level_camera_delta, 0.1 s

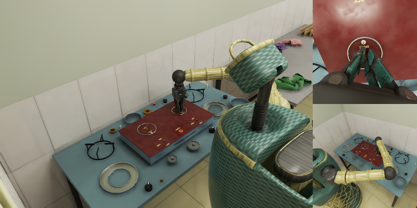R 98 976 1407, 0 100 0, -95 0 -31, 10. Base. Camera 1080, -3 56 83, 100 6 0

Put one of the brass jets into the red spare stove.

R500503499500500500496 B500500500
